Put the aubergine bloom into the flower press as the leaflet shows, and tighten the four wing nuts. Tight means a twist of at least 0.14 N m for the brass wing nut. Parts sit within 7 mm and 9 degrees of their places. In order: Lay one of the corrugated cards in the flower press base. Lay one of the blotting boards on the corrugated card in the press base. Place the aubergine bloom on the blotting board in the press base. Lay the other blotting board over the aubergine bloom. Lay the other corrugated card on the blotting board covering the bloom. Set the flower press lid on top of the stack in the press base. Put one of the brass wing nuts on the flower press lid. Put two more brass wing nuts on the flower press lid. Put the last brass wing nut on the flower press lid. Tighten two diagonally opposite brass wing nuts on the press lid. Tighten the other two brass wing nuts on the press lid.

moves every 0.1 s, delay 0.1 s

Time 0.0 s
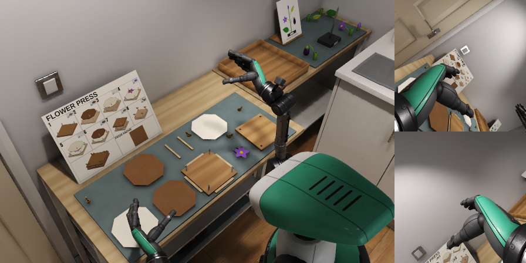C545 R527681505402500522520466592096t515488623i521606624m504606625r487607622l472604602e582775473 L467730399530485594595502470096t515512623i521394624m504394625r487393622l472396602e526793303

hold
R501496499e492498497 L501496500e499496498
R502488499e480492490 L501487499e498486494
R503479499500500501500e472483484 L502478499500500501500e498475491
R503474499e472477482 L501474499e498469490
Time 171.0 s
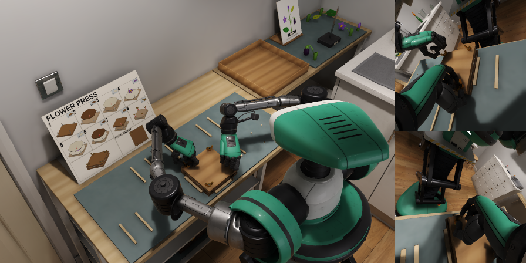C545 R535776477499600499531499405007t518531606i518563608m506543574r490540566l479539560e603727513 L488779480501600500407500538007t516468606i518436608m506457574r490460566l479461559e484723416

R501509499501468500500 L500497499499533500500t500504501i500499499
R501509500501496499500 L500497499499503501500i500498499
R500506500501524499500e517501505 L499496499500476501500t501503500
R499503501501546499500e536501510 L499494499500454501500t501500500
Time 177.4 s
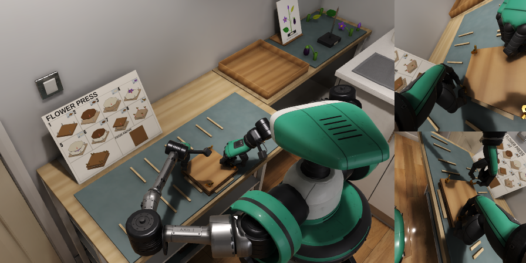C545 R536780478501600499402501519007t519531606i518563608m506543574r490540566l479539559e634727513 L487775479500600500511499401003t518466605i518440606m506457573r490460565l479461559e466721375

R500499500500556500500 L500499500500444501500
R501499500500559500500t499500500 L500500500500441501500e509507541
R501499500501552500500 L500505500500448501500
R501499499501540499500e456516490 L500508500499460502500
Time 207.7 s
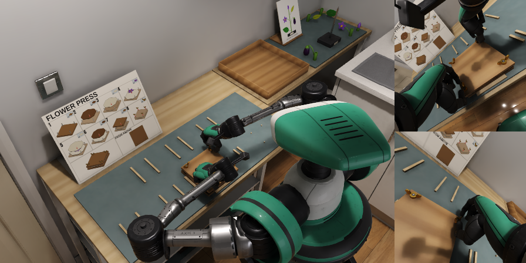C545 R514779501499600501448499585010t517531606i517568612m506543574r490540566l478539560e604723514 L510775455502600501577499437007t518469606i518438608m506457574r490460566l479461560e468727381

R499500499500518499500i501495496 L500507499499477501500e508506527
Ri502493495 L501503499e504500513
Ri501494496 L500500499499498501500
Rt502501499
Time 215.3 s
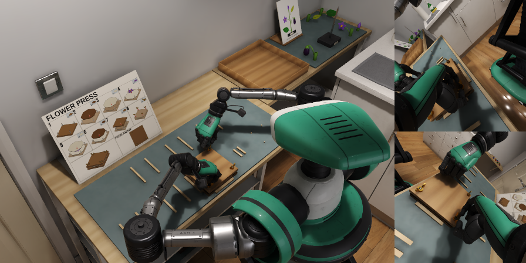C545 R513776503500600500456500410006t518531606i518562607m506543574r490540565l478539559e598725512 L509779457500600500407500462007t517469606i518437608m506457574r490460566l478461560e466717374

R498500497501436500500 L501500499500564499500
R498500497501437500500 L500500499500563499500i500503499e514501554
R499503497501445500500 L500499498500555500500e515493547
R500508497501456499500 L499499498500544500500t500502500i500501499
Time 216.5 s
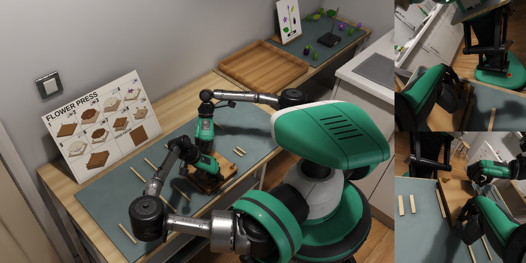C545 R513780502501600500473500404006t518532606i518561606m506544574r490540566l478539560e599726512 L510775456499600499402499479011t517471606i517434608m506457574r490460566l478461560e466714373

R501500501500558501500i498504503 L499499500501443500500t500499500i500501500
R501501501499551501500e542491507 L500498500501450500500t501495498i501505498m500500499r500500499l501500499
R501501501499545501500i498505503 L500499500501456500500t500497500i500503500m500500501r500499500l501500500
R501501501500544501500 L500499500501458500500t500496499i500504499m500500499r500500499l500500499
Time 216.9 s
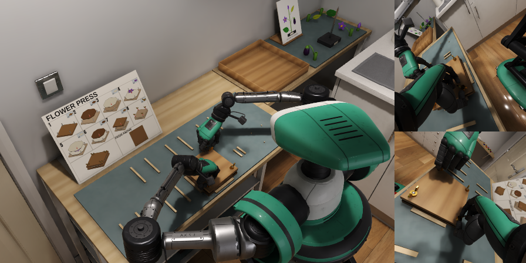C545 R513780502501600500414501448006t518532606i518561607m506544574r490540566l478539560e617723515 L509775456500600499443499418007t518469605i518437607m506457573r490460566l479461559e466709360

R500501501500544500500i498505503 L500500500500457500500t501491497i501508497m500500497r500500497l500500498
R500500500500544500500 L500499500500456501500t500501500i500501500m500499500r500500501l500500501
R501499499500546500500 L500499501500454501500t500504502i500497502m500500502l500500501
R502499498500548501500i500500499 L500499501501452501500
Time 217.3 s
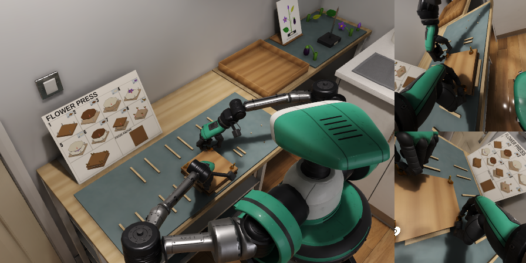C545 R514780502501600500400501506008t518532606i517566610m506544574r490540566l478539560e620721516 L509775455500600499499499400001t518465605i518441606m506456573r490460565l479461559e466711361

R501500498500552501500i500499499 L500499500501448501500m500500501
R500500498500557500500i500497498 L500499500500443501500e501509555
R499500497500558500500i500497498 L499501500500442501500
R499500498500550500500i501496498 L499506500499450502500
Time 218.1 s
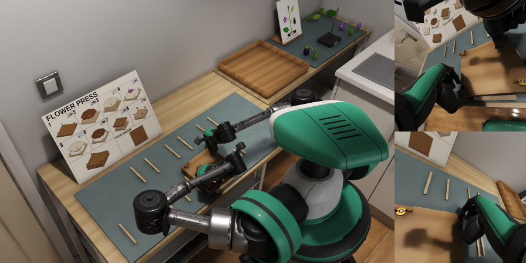C545 R514780500500600500468500595005t517532606i518560606m506544572r490540564l479539558e600728512 L509777456500600500592500461006t518469607i518437608m506457574r490460566l479461559e469719390

Rt501501499i500501501m500500497r500500497
R500499501l500500498
R500498502500490499500i499503501 L500502500500510500500
R501496502500476499500t500498501i499504501m500500502r500500502l500500502 L500504500500523500500
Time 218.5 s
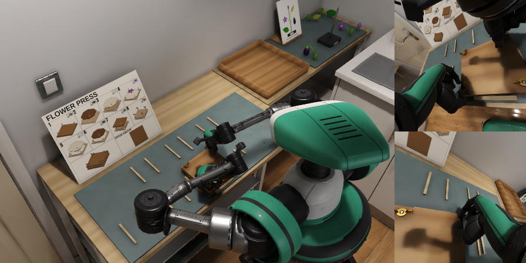C545 R514780500500600500467500594003t518533606i519559606m507544569r490540561l479539555e601727512 L510777455500600500592500460006t518469607i518437608m506457574r490460566l479461559e469719389

R501493503500460500500t500495502i499505501m500500505r500501504l500500504 L500504500500540499500
R501491503499447500500t499495501i499504501m500500505r500500504e545485510 L500502500499553499500e491485445
R501491502500443500500t500497500m500500502e542484507 L500500500500557499500
R501493502500445501500m500500501r500500502l500500501e532484504 L499499500501555499500i499500500
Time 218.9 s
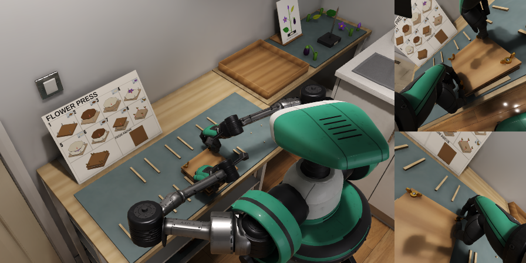C545 R514777502501600500420501560011t517528607i518565608m507543573r490540565l479539558e616722515 L509779456500600498554499416007t518469607i518437608m506457574r490460566l479461559e466714370

R500497501499449501500i500501500l500500501e520488502 L499500500501551499500e501486464
R498498502499453501500 L500500500500546499500t499500499
R498499502499457501500 L500500501500543498500i500501499
R499500502499459501500t500503500i500497500 L500500501500541498500t499499500
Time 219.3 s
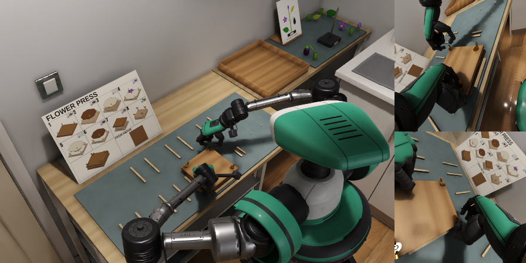C545 R514776502501600500400501496012t518528607i517566608m507543574r490540566l479539560e620719516 L509779456499600498489498401007t518469606i518436608m506457574r490460566l479461559e466709361

R499500501499460501500t500505498i501496498r500500499l500500499 L500500501501540499500i500502499
R498499500500460501500t500503500i500498500r499500500l501500500 L500500500501540499500
R498500500500459500500t500504498i500496498m500500499r500500499l500500499 L501500500500541499500
R498500500500452500500t500498501i500500501m500500501r500500501l500500501 L501500500500548499500e499518525
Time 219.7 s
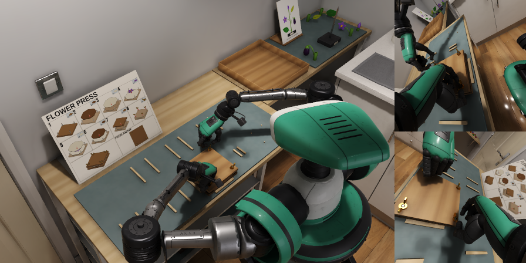C545 R513776503500600500417500444006t518532606i518563607m507543574r490540566l479539559e613723515 L509779456500600499438499422006t517468606i518436608m506457574r490460566l479461559e466709364

R497501500500443500500t500501499i500497499m499500500r500500499l501500500 L501500500500557499500i500502499
R497500498500438501500t500498501i500501501m500500501r500500501l500500501e438499483 L501500500500563498500
R497500497500436500500 L501499500500564498500i500502499
R498499498501436500500t500499501 L501499499500563499500t500501500e511504554
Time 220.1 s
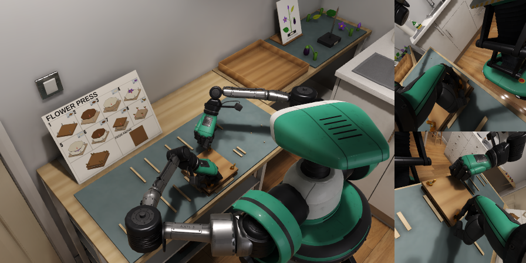C545 R512776503500600499481499402006t518532606i518562607m506543574r490540566l479539560e590724509 L509779457500600499401500489006t517468607i518437608m506457574r490460566l479461559e467716382

R499501497501438500500 L501499499500562499500
R499504497501447500500 L500499499500554500500e515495544
R500509497501460499500r500500499 L500499499500540500500t500503500i500500499
R500509500501487499500 L499498498500512501500i500499500e504493509
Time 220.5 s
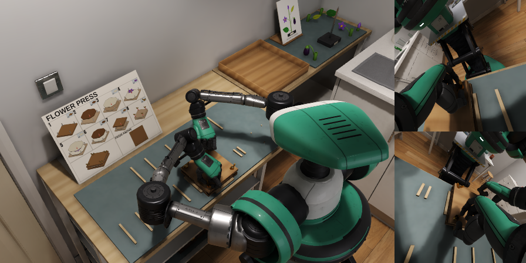C545 R511777502500600498556499417007t518531607i518562608m507543574r490540567l478539560e571722497 L510779457500600500422501563007t517469607i518437608m506457574r490460566l479461559e472715399

R501508502502516499500 L499497499500484500500i500499499
R501507504502541499500i499502502e531506525 L498494500500459501500i500499500e487496468
R501507505502555499500i499502503e549509534 L499492501500445501500i500499500e484495454
R501506505501562499500i499503505e561510535 L499492501500438501500e485493445
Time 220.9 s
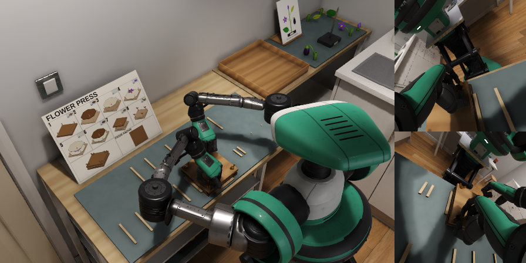C545 R512778502500600499533499406006t518531607i519561605m507543574r490540566l478539560e581723504 L510777456499600499408500539010t517472607i518436607m506457574r490460566l479461559e469713389

R502505504501565499500i499504505e567509531 L499494500501436500500e489492443
R503505503501564499500i498505506e568505524 L499497500501437500500e493491445
R503505502501562500500e563500517 L499498500501439500500t500498500i500501500
R502505502500555500500i498506507e552496511 L499498500501446500500t500497499i500502499r500500499e501483463
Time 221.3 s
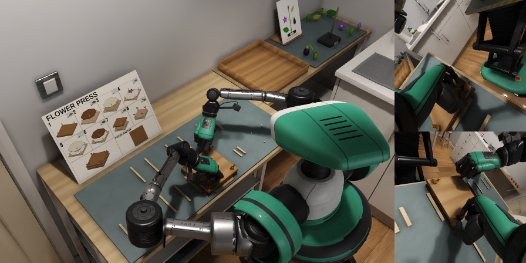C545 R513778502501600500450501414005t518531607i519560605m507543574r490540566l478539560e606725514 L509775456499600499410499455010t517472607i518435607m506457574r490460566l479461559e465709369

R502505501500547500500i498507507e539493506 L499499500501454500500t500499500i500501500
R501506501500541500500i498508506e528492504 L499500501501460500500t500498499i500503499
R501506501500539500500i498509506e521490502 L499500501501461500500t501492497i501507497m500500497r500500498l500500498e502486491
R501507501500539500500i498510506e515494501 L500500500500462500500t500499500i500501500m500499500r500500501l501500500
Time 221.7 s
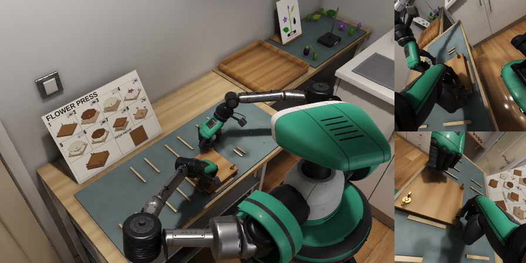C545 R514778502500600500408500460005t518531607i518559607m507543574r490540566l478539560e618721516 L509775456499600499454499411006t517469606i518438607m506457574r490460566l479461559e466703361

R501506501500539500500i497511506e510499500 L500499501500462500500t501496499i501504499m500500499r500500499l501500499
R501507500500541499500i497511506 L499500501500460500500t500504502i500497502m500500502r500500501l500500501
R500507500499545499500i497512506 L498500502500455501500
R500507500499549499500i497512506 L498499502501451501500e498505531
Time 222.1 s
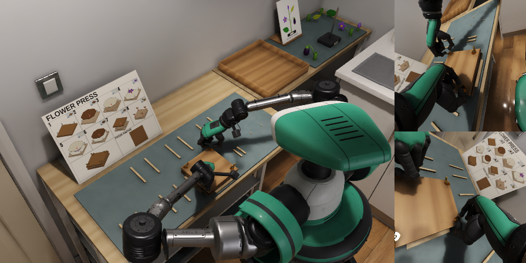C545 R514778502500600500401500514005t518531607i518560607m507543574r490540566l478539560e620721516 L509775455500600499507499400003t518467606i519439607m506457574r490460565l479461559e466704364

R500507500500555499500i497512506 L499499502500446501500
R499501498501560500500i500501500e459509495 L500499501500441501500i499500500e505503561
R499498496501555501500t501504499i499509501l501500499 L500503499500445501500
R498498496501545501500t502511495i501499498m500500497r500500498l501500497 L500508499500456502500
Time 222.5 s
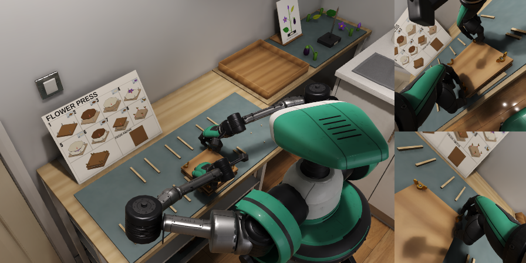C545 R515780502501600499438502579012t516531607i516571613m507543574r490540566l478539560e607725514 L509775456501600500574499433007t518469607i518438607m506456574r490460566l478461559e467706384

R498498497501528500500t503517491i502488495r500500497 L500509499499472501500e509509533
R498499498501513500500t503516492i503484494m500500497r500500497l501500497
R498498501t503514494i503487490m500500497r500500497l501500497
Rt501509499i501495493m500500497r500500497
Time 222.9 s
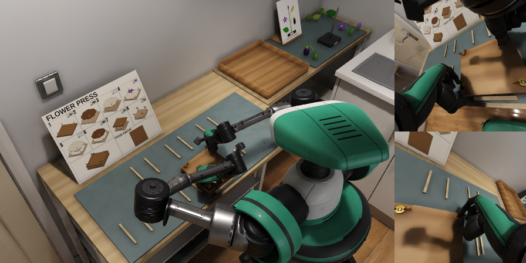C545 R514780501501600500468501595000t518547599i518562608m507543571r490540563l479539556e600727512 L509778455500600500592500460007t518469607i518438607m506456574r490460566l478461559e470709392

Rt500501503i499502498m500500497r500500497l500500498
Rt499488506i499505501m500500497r500500497l500500498
Rt499479508i499501503m500500506r499501505l499501504
R501499499500490501500t499479504i499501502r499502505l500500506 L500501500500509500500
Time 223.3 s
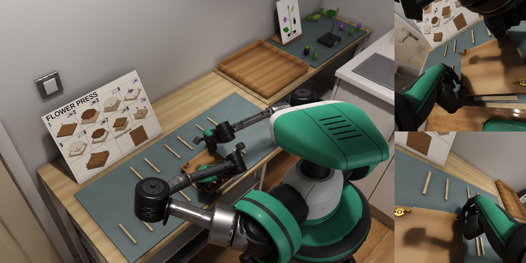C545 R514779501501600500468500595000t518545602i518565606m507543567r491540559l479539554e600727512 L509778455500600500592500460007t518469607i518438607m506456574r490460566l478461559e470709392

R500499499500477501500t501482503i500500501r500501505e522493507 L500503499500522500500
R501495500500461501500t500491501r500500502 L500503499500539500500
R501491501501447501500t500499501 L500502499500552499500e490492444
R501490502501443501500t500503500 L500500500500557499500
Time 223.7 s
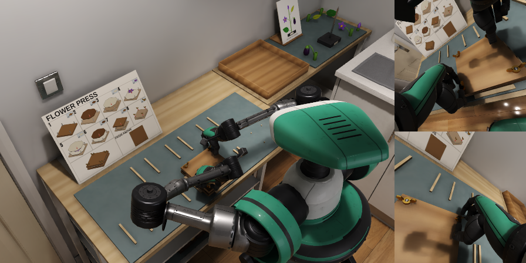C545 R514779501500600500435501576015t518525606i518566607m507543574r490541565l479539560e612724515 L509779456500600499571499429007t518469607i518438607m506456574r490460566l478461559e466706379

R500493503500445501500t500503500r500500501e532484504 L500499500501555499500e498491448
R499496503500450501500e519485502 L500500500501551499500t499499500e501485464
R498497503500456501500 L500500500500544499500t499499500
R499498502500462501500 L500500500500538499500i500501500
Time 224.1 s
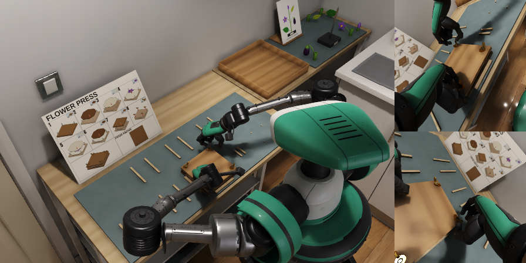C545 R514776502500600501401500512011t517528606i518566607m507543574r490541566l479539560e621718516 L509779456499600499504499400007t518469607i518437608m506456574r490460566l478461559e466701364

R499499502499465501500t500499500 L500500500500535499500
R499499501500465501500t500501500 L499500500500535499500
R499500500500466501500t500504498i500495498m500500499r500500499l500500499 L500500501501534499500i500502500e499507503
R499500500500466500500t500502500i500498500m499500500r500499500l500499500 L501500501501533499500e496524501
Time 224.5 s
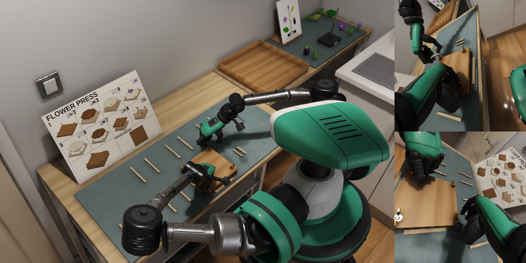C545 R513776502499600500407499463011t517529606i518565607m507543574r490541566l479539560e618721516 L509779456499600499456499410007t517468607i518436608m506456574r490460566l478461559e467699364

R498500500500466500500t500504499i500497499r500500499l500500499 L501500500500534499500e496534505
R498500500501458500500t500499501i500500501r500500501l501500500 L501501500500543500500t500500499e497537515
R497499501501448500500t500501499i500498499r500501500 L501500500500553499500i500502499
R498501499501441500500t500498501i500501501r500500501 L501501499500560499500
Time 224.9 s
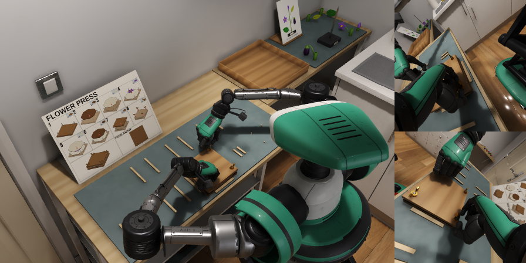C545 R513776503499600500439500421007t518531606i518563607m506543574r490540566l479539559e605724514 L509779457499600500417499445006t518468606i518437608m506456574r490460566l478461559e465712370

R497501498500438500500t500502499i500498499r500500499 L501499500500562499500
R498500498501437500500t500500501i500500501r500499500 L501499499500563499500t500500501e511504556
R498501497501437500500 L501499499500563500500
R499503497502444500500 L500499498500556500500
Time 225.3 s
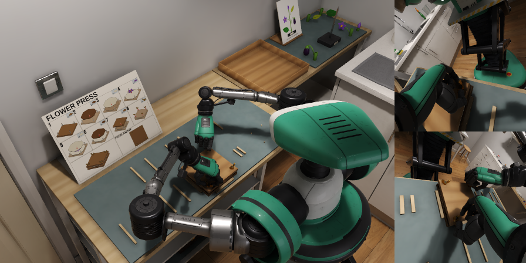C545 R512776502499600499520499402006t517532606i518562607m506543574r490540566l479539559e580723503 L510779457500600500404500527006t517469606i518437608m506456574r490460566l478461559e469715391

R500508497502456499500 L500500498499544500500t500501500i500501499e514494535
R500509499502482499500r500501500 L499499499499518500500t500503500i500498499
R500508501501510499500 L499497500500489501500i500497499
R501505503501536500500e527506521 L499495500501463501500e488497471
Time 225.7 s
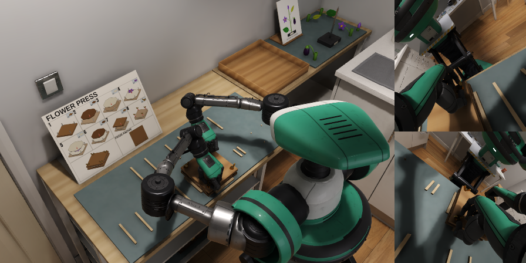C545 R512779501499600499561500421007t517531607i518563608m506543574r490540566l479539559e572723497 L510779456500600499426500567009t517470607i518436608m506456574r490460566l478461559e472714398

R501502503500553500500e546507532 L499491499500447501500e484494456
R502500503500562500500 L500491500500439500500e485493448
R502500503499564500500 L500493500501437500500i500500501e488492443
R502500502499562500500 L499496500501438500500e493490446
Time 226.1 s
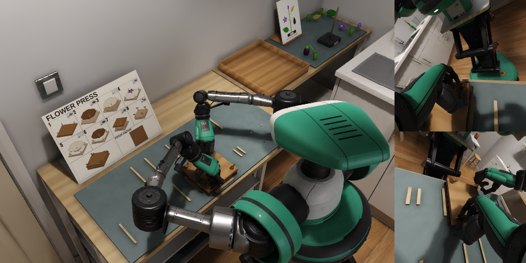C545 R512780502500600501493501400007t517531607i518563608m506543574r490540566l479539559e593725510 L510776457499600499400499501011t517471607i518435607m506456574r490460566l478461559e466711379

R503500501499560501500 L499498499501440500500e497489451
R503499501500555501500i499499500 L500499499501445500500t500499500i500501500e500484461
R502499501499547501500 L501499499501454500500t500495498i500504498m500500499r500500499l500500499
R501499501499540501500 L500499500501460500500t500498500i500502500m499500500r499500500l501500500e503481484
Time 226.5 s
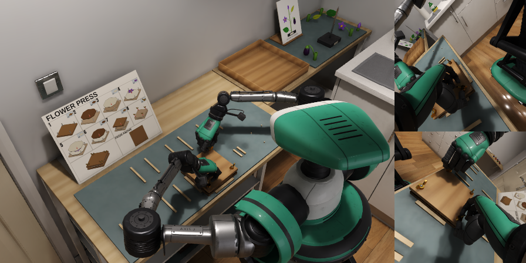C545 R513780502500600501425501434007t517531607i518564608m506543574r490540566l479539559e614725515 L509775456499600499430499429010t517471607i518435608m506456574r490460566l478461559e466705364

R501499501499538501500 L499499500500462500500t500497499i500503499m500500499
R501499500500538501500 L500499499500463500500t501493497i501507497m500500497r500500498l500500498
R502500499500537500500i500498499 L501500499500463500500t500501500i500501500m500500501r501500500l500500501
R502500499499537500500 L500499500500463501500t500503501i500498501m500500502r500500501l500500501e499501505
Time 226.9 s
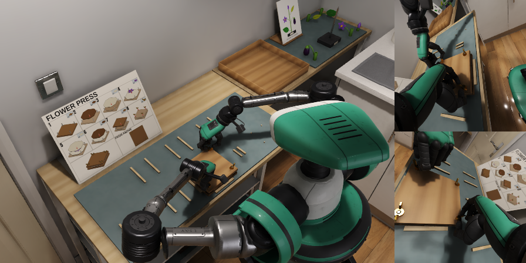C545 R514780502499600500402500482007t517531607i518563608m506543574r490540566l479539559e621721516 L509775456500600499474499403001t518465604i518441606m506457572r490460565l479461558e466701361

R501500499499541500500 L500499501501459501500
R501500499499546500500 L500499501501453501500
R501500498500551500500i500498499 L500499501501448501500e500504542
R500500498500557500500 L500499500500443501500
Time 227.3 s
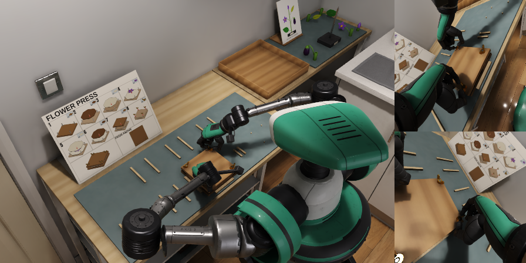C545 R514780502500600499408500539007t517531607i518563608m506543574r490540566l479539559e618723516 L509775455500600500533500406006t518469606i518438607m506457574r490460566l479461560e466703370

R500500497500558500500 L500500500500443501500e508505562
R499500498499550500500i500498499 L501506500500450501500
R499500498500537500500 L501509500499463501500
R500500498500520500500t501501499i500498499 L501507499499480501500e507508524
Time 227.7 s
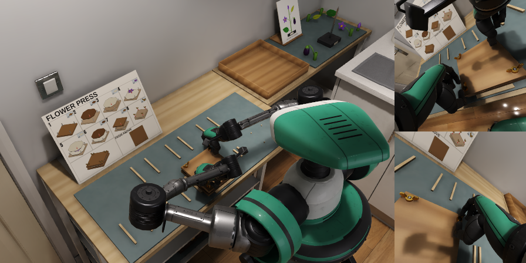C545 R514780501499600500457500590007t517531607i518562607m506543574r490540566l479539559e603727512 L509776456500600501587500451007t518469606i518437607m506457574r490460566l479461560e469707391

Le503501509
R500500499500501499500
Ri500498500
hold
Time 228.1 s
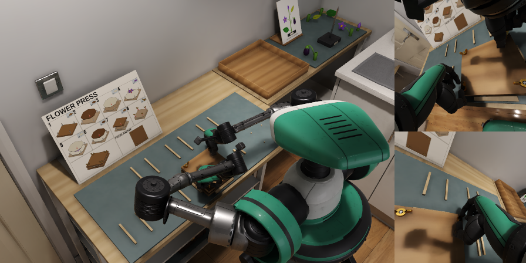C545 R514780501499600500468500595007t517531606i518562607m506543574r490540566l479539559e601728512 L509778455500600500592500461007t518469606i518437607m506457574r490460566l479461560e470707393

Rt501499500i499500500
R501499500500490500500t500497500i499502499 L500502500500509499500
R501497500500476500500t500496501i499503500 L500504500500523499500
R501493501500460499500t500498500 L500504500500540499500e490491460
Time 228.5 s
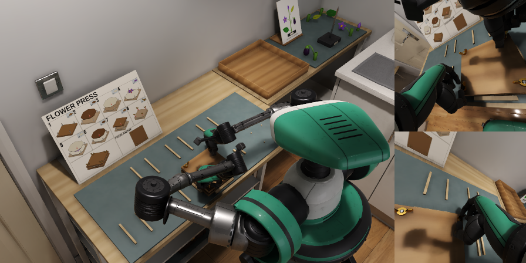C545 R514780501500600500460500591009t518529606i518563607m506543574r490540566l479539559e604727513 L509778455500600500589500453007t518469606i518437607m506457574r490460566l479461560e469707389

R500490502500447500500 L501502500500553499500e490488446
R500490503500443500500i500501500 L500500500500557499500
R500493503500445501500e532484504 L499500500500555499500
R499495502500450501500e519484502 L499500500501550499500e501487465
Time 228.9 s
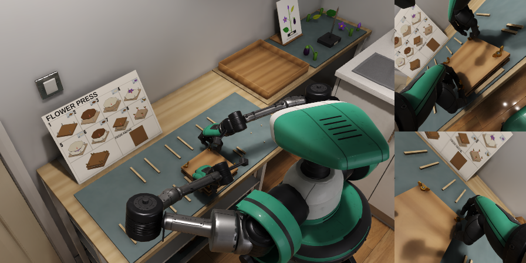C545 R514777501501600500410501544011t518528606i517565608m506543574r490540566l479539559e619722516 L509779456500600499537499407007t518469606i518437607m506457574r490460566l479461560e466703369

R499497503499457502500e510490501 L500500500501543499500t499499501i500501501
R499499502499463501500 L500500499500537499500
R499500502499466501500 L500500500500534499500
R498499501500467501500t500501500 L500500500500533499500e501493502
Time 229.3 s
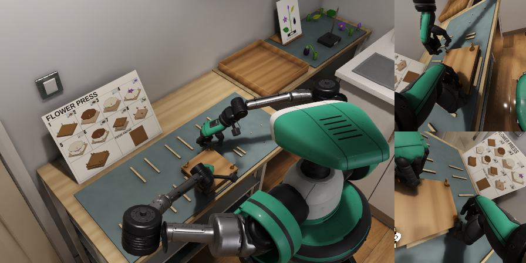C545 R514776502501600500401501487012t518528606i518566608m506543574r490540566l479539559e620720516 L509779456500600499480499402007t518469607i518436609m506457574r490460566l479461560e467697364

R499499501500468501500t500505499i501496499m500500499r500500499l500500499 L500500501501532499500i500502499e499509503
R499500500500468500500t500501500i500498500m501500500r499500500l499500500 L501500501501532499500t500500499e496525500
R499501500500468500500t500503499i500497499 L501500500500532499500e495533501
R498499500500464500500t501508497i501492496m500500498r500500498l500500498 L501499500500537499500i500502499e497535510
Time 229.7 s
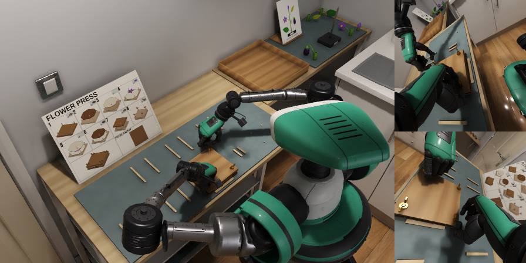C545 R513776502500600499416500445008t518531606i518564607m506543574r490540566l478539559e614723515 L509779457500600500440500420006t518469607i518437608m506457574r490460566l479461560e466704365

R498501500501453500500t500499500i500499500m500500501r501500500l501500500 L501500500500548499500
R497499500501444501500t500503499i500496499m500500499r500500499l501500499 L501500500501557499500
R497501498500439500500t499496502i499504502m500501502r500500501l500500501 L501500500501562499500e505511550
R498501498500437500500r500500501l500500501 L501500499500563499500
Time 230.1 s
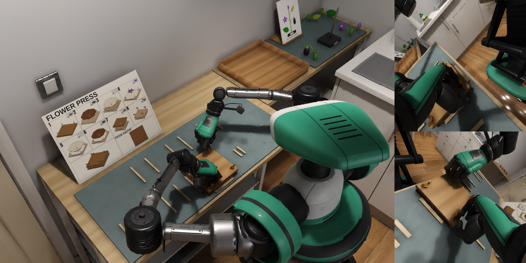C545 R512776502500600500468500405002t518534605i518559606m507543573r490540565l479539558e595725510 L509779457500600500403500475006t518469606i518437608m506457574r490460566l479461560e466713379

R498500497501436500500e435488468 L501499499500563500500i500502499e513502555
R499502497501441500500 L500499498500559500500
R499505497501451500500 L500499498500549500500e515494539
R500509498501470499500 L500499498500530500500t500503500i500499498
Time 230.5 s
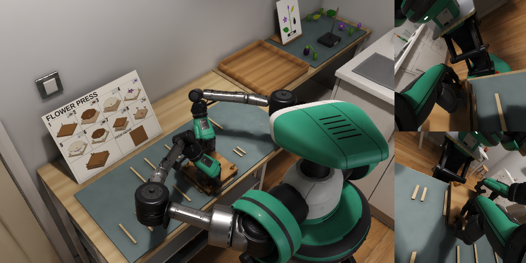C545 R512777501499600498549499413007t517531606i518563607m506544575r490540566l479539559e573722498 L510779457500600500417500556006t518468606i518437608m506457574r490460566l479461560e472714398

R500509500502499499500 L499497499500501500500
R501508503502526499500 L498496500500473501500i499498499e491497481
R501507505502548499500i499502503e539510529 L498493501500452501500e485494463
R501507505501559499500i499502504e555511535 L499492501500442501500i500499501e485493451
